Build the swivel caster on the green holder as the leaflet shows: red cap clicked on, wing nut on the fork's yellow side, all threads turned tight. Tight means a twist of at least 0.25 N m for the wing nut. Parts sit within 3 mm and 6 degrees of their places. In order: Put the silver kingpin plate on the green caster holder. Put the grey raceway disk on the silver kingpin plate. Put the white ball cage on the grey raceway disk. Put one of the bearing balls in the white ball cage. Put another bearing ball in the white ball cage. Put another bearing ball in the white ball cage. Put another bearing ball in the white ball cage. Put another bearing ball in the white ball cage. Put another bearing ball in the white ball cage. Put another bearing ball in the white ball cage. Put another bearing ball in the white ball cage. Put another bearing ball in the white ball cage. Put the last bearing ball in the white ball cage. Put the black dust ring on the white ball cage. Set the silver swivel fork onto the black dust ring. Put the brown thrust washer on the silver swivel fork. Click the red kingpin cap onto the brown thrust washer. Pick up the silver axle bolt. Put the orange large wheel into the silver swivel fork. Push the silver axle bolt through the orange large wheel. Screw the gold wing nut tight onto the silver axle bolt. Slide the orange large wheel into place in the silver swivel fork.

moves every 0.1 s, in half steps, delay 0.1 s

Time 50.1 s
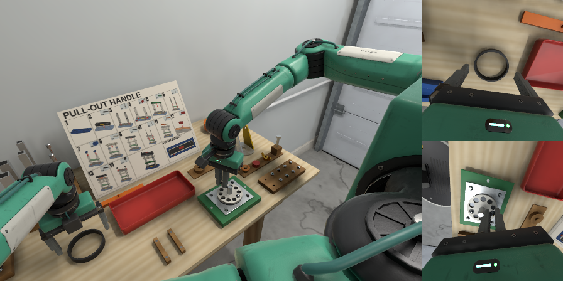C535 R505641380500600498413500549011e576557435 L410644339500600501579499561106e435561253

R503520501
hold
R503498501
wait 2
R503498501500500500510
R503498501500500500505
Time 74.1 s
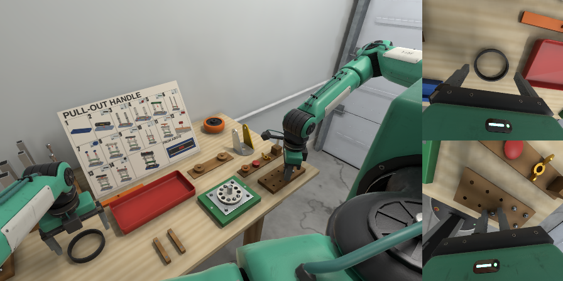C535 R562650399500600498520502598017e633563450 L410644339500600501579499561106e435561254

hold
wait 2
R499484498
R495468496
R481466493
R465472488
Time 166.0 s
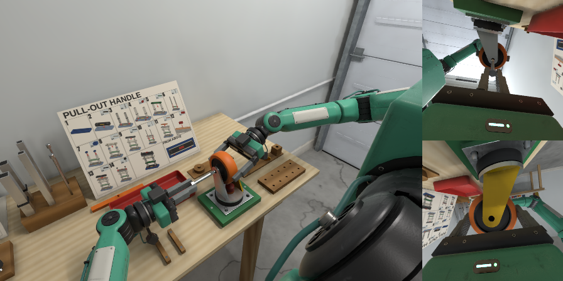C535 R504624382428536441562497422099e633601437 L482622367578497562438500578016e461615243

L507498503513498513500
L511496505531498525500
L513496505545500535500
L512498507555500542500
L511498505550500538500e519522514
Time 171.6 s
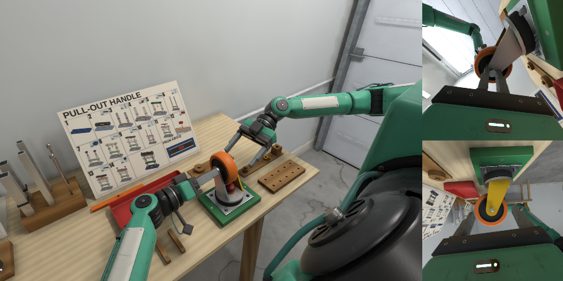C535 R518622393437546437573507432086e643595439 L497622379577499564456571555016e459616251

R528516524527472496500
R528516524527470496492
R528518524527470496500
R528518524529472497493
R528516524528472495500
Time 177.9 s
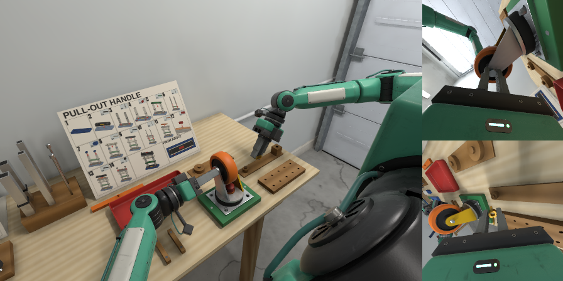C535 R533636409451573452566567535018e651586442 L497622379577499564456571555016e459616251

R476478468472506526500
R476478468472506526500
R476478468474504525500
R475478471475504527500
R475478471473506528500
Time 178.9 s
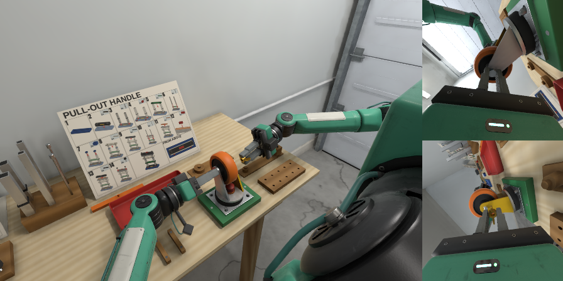C535 R521626396424517437529595490018e654608429 L497622379577499564456571555016e459616251

R487482480481504518500
R491488487487502513500
R496492493493502507500
hold
hold
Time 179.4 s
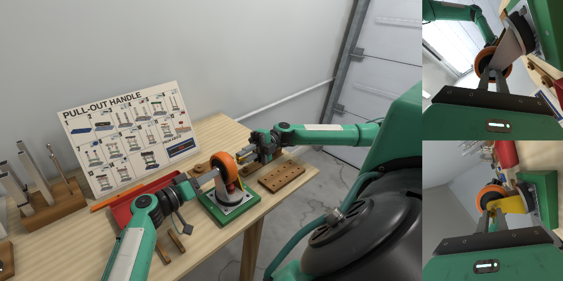C535 R518623393421499438517596477018e652619420 L497622379577499564456571555016e459616251

hold
hold
R501498497
R496498493502500499500
R493496490
R492494491502502499500
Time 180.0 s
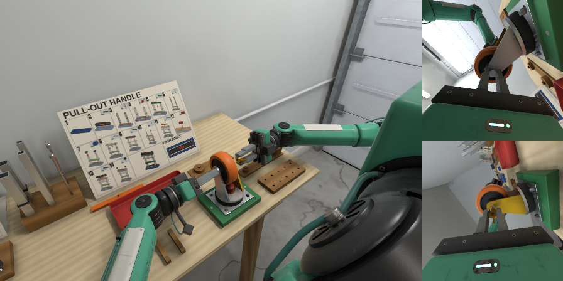C535 R517623392421500438517596478018e652619421 L497622379577499564456571555016e459616251

R493496493502502499500
R494498494
R492498496
R493498497
R495500496
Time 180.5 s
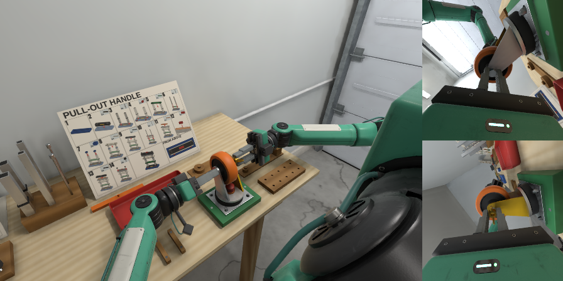C535 R515622391421501439518596478018e650619421 L497622379577499564456571555016e459616251

R497500495
R502498499 L502498499
hold
hold
hold
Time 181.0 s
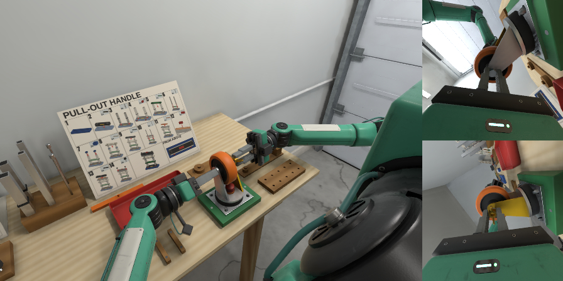C535 R514622391421501439518596478018e649619421 L497622379577498564456571555016e459616251

hold
hold
hold
R502498496
hold
R499496496
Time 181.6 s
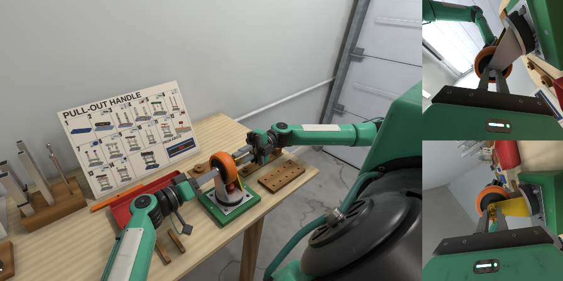C535 R514622390421501439518596478018e649619421 L497622379577498564456571555016e459616251

R499496498
R497496499
R496498501
R496500501
R497502499
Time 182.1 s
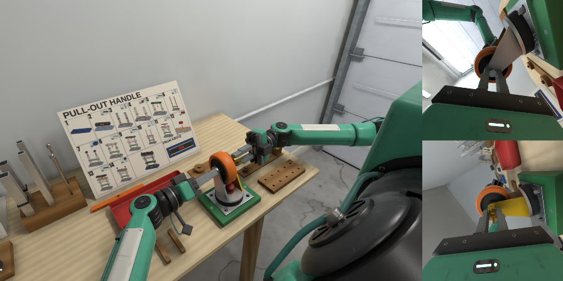C535 R514622391421501439518596478018e649619421 L496622379577498564456571555016e459616251

R501502497
R501502494 L504498499
R503502493
R503500493
R501496494
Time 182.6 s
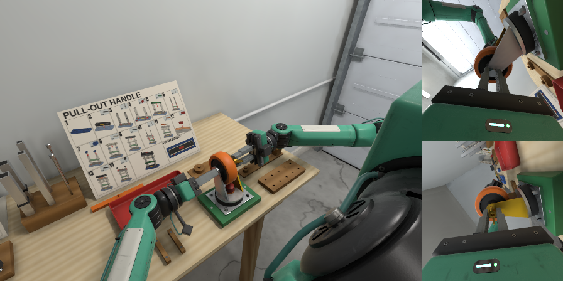C535 R514623390421501439518596478018e649619421 L497622379577498564456571555016e459616251

R502494496
R501494497
R497496499494500494500
R497496499466500475500
R499496498439500452500
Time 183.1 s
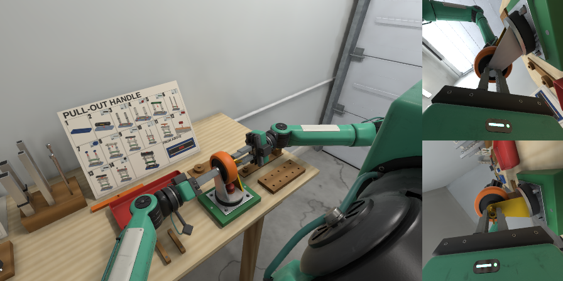C535 R514623390421501439522594474018e649619422 L497622379577498564457571555016e459616252

R499496498426500444500
R501496497425500442500
R501496497425500442500
R501494497424500441500
R499496498422500442500
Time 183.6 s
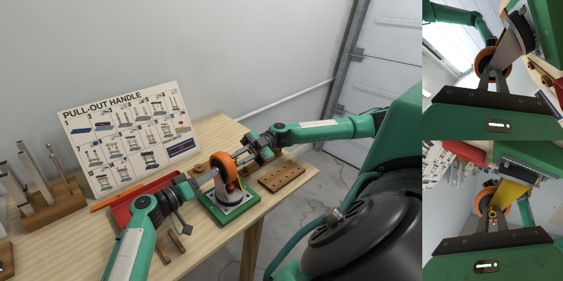C535 R513623390421501438559528425018e647611429 L497622379577498564456571555016e459616251

R499496496425502442500
R499496496424502441500
R501496497425500442500
R499496498425500442500
R501496497425500442500
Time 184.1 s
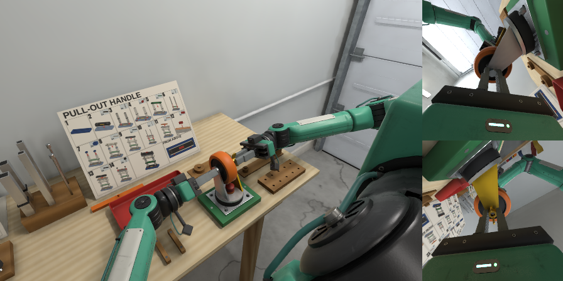C535 R513623390421501439553451431018e646605433 L497622379577498564456571555016e459616251

R499496496422500442500
R499496496431500448500
R499496496457498469500
hold
hold
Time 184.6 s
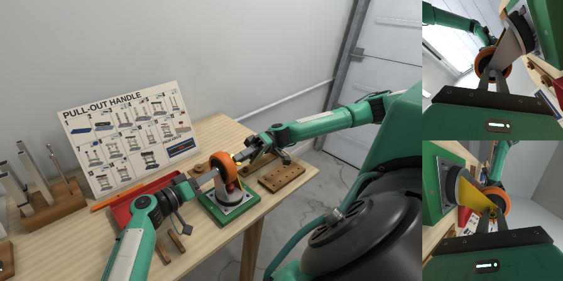C535 R513623390421501439522407471018e645601436 L497622379577498564456571554016e459616251

R502498499500500500500
R506496501
R507496503499500503500
hold
hold
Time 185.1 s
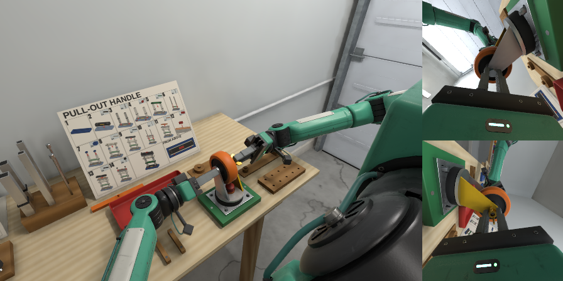C535 R514623390421501439521407471018e646601436 L497622379577498564456571555016e459616251

hold
hold
hold
R502498499500500500500
hold
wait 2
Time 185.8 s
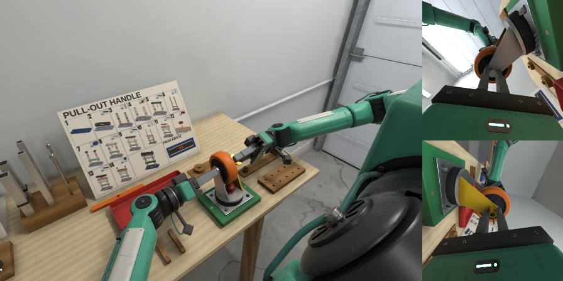C535 R514623390421501439521407471018e646601436 L497622379577498564456571555016e459616251

R502498499
hold
hold
hold
R502498499500500500526
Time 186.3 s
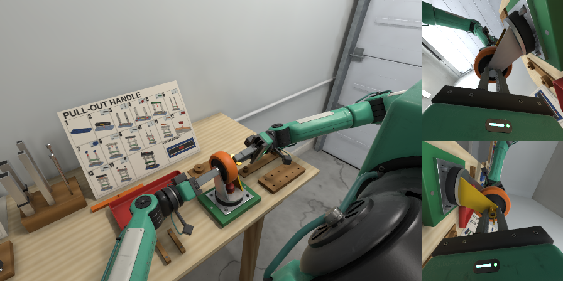C535 R514623390421501439521407471018e646601436 L497622379577498564456571555016e459616251

hold
hold
hold
R507498496501500502500 L502498499503500501500
R525492480503498505500e523514487 L502498499509500506500
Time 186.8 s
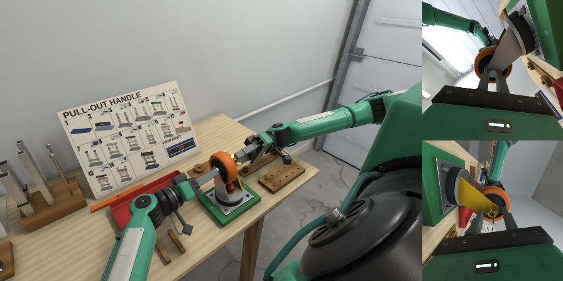C535 R514623390421501439521407471044e646601436 L497622379577499564456571555016e459616251

R539484469504498507500e540522478 L502498499516498513500
R536474468506500506500e537516480 L502498499520498515500
R523466477506500506500e524506489 L503498498522500514500
R506458494506500506500e505502497 L500498500520500515500
R492456510506500506500e494500502 L498498501520498515500
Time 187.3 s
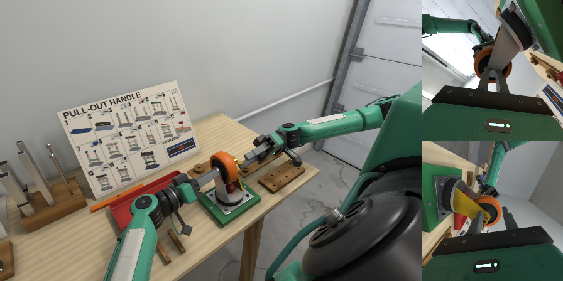C535 R520617384421500439526409467045e654604432 L497622379577498563449557565016e461618251

R480464523506500506500e482504502 L501498497521500517500
R474476532506500506500 L502496496521500517500
R471496536507500507500 L503496498520500515500
R477516530507500507500 L504496499522502514500
R490536514506500506500 L502496499522502514500
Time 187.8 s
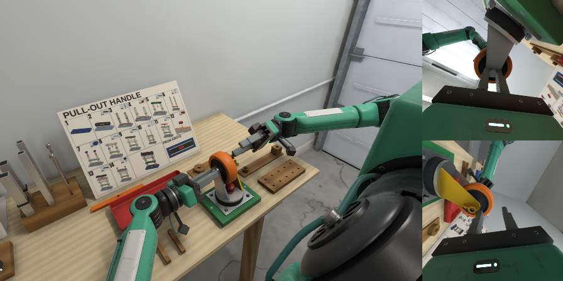C535 R515612391421500439530412462044e649604433 L497622379577499564441538571016e463620251

R502542499506502506500 L503496498522502514500
R515544480508502504500e513536472 L503498498520500515500
R525538466507500503500e521536467 L500498500520498515500
R531522457505498504500e525524473 L500498500520498515500
R531500457506500506500 L500498500520498515500
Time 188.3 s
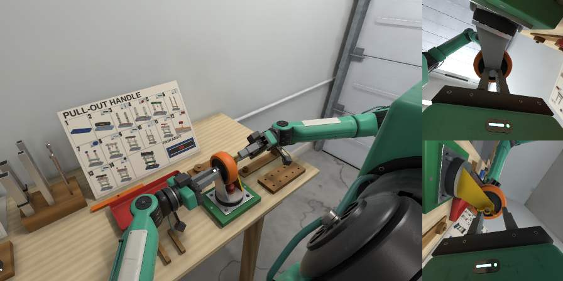C535 R516621389421500439533416457044e651612427 L497622379578498563438515577016e465623252

R524478467506500506500 L499498498520498515500
R514462481506498506500 L499498498520498515500
R499454498506498506500 L500500500520498515500
R487454516506500506500 L502498499520498515500
R477464530506500506500 L503496498521500517500
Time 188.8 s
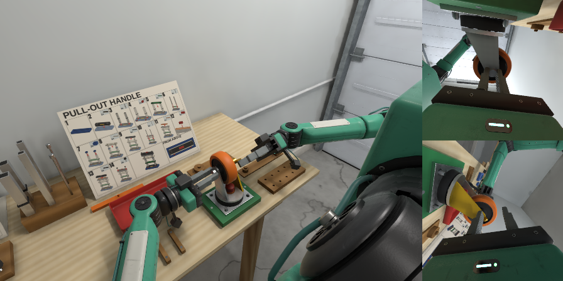C535 R520615384421500439537421452044e654610428 L497622379578497563437490577016e468625252

R473482535506500506500 L503498498520500515500
R475506531506500506500 L503498498520502515500
R483528521506500506500 L503498498520502515500
R496542505506500506500 L503498498520500515500
R508548490508502504500 L503498498520500515500
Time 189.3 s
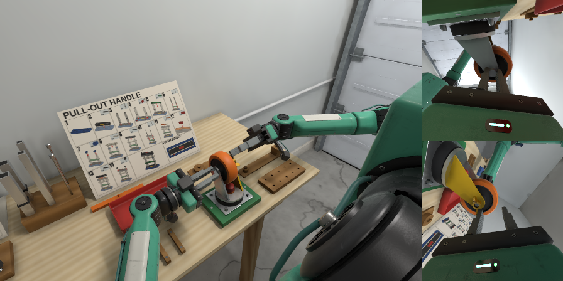C535 R514614391421500438541425448043e649611428 L497622379578498563440469574016e470627253

R521544474508502504500 L502498499520500515500
R529532464506500506500 L500498500520500515500
R531512460506498506500 L499498498520500515500
R527488465508500504500 L499498498521498517500
R516468477508500504500 L500498500520498515500
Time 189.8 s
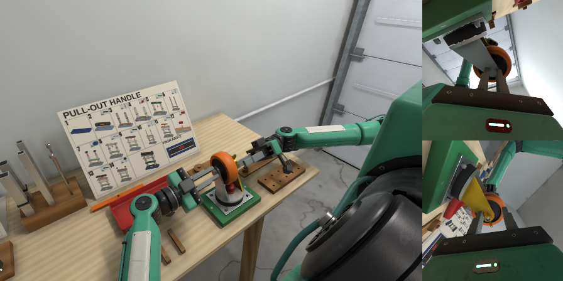C535 R519623384421500439545431443045e655616423 L497622379579497561447446566016e473630254

R507456488505498504500 L500498500520498515500
R494450506506498506500 L501498497520498515500e501502502
R482450524507500507500 L502496496520500518500
R475472531507500507500 L503498498520500518500
R474492532504500507500 L503498498520500515500
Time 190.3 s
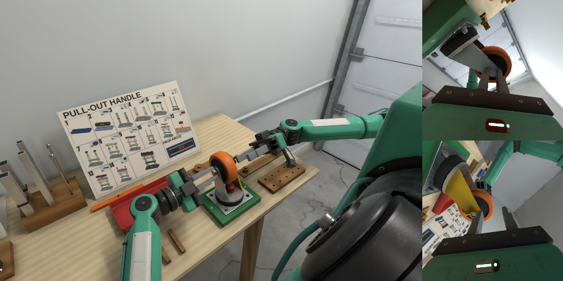C535 R518613386421501438547436439044e652612427 L497622379578498562456428553016e474631254

R479518526506500506500e478512496 L503498498522502514500
R488536515506502506500e485518488 L502498499520502515500
R502548499506502506500 L502498499520502515500
R513552484506500506500 L502498499520500515500
R521540471508500504500 L500498500520498515500
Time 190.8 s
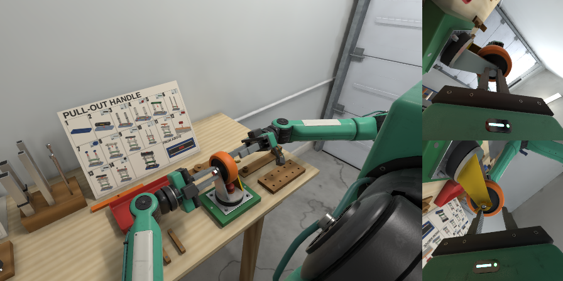C535 R515619390421499439550442436044e649616424 L497622379579498561467415541016e476632255

R527524462507500503500 L500498500521498517500
R527500462507500503500 L502498499521498517500
R524478467506500506500 L502498499520498515500
R512460482506498506500 L502498499520498515500
R502450496506498506500 L501500497520498515500
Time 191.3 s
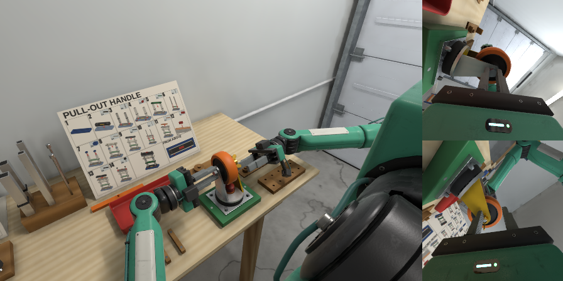C535 R520623382421500439552448432045e655618420 L497622379579498561480405524016e478634256

R488446515507500507500 L501498497518500517500
R480458528507500507500 L503496498521502517500
R475482531507500507500 L503498501520502515500
R476506528506500506500 L502498499520500515500
R485528520506500506500 L503498498520500515500
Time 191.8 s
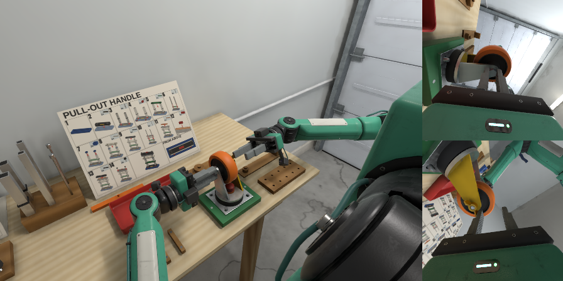C535 R517614386421500438555454430044e652615425 L497622379579499561494400506016e481635257

R492544510506502506500 L503498498522500514500
R506554494506502506500 L503498501522500514500
R517556479507500503500 L501498502522500514500
R525536469507500503500 L500498500520500515500
R528516469505500504500 L501498497517500515500
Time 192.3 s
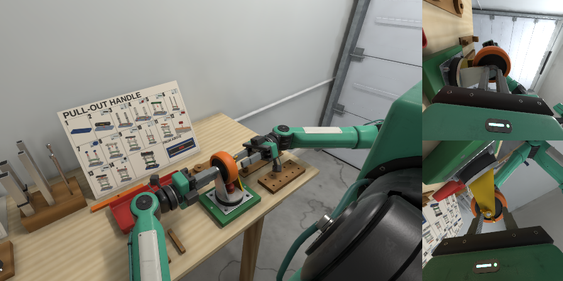C535 R516624387421500438557461427044e651621419 L497622379579499561508401488016e483637258

R529504490504500502500 L501498497511498509500
R528502513
R517500515
R506500506
L503498498500502500500
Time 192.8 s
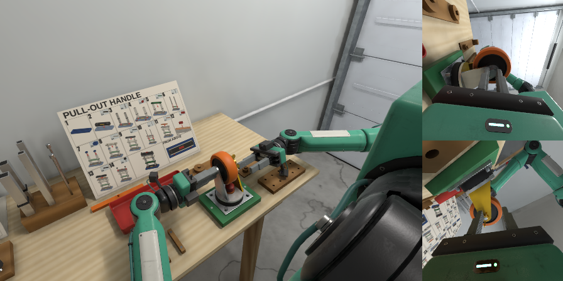C535 R522627386421500439557464426044e657621417 L497622379579500561515403480016e484638258

hold
hold
R497492509496500498508e492492513
R489484519500500500500e484490516
R481480525529500521500e477502506
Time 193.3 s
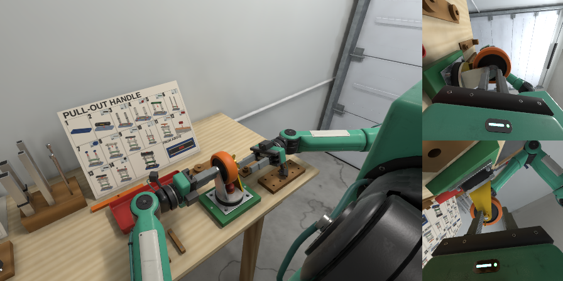C535 R521626388421500439557463427052e655620419 L497622379579500561515403480016e484638258

R479480522560500546500e472518490
R480486513576500559500e474530479
R485492503578500561500e476532472
R492496498578500561500e483532471
R499498498579500563500
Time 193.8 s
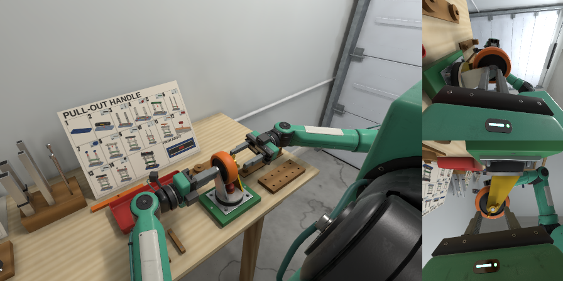C535 R516622392421501438558534426052e650626413 L497622379579500561515403480016e484638259

R502498499578500561500
R501498497578500561500
R501500497579500560500
R499500496580500562500
R485498486580498562500e474522472
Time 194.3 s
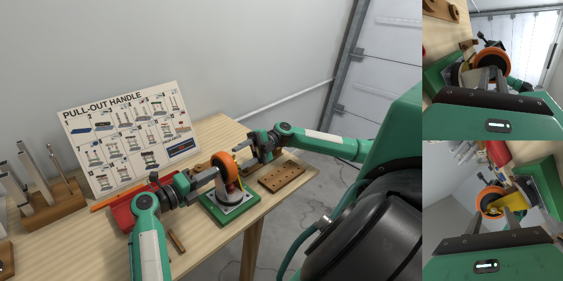C535 R516623392421501439520595477052e648634404 L497622379579500561515403480016e484638259

R474498479575498558460e466520475
R479498483546500536460e474514484 L501498497
R494498492517500515460
R502498499503500501473
R502498499
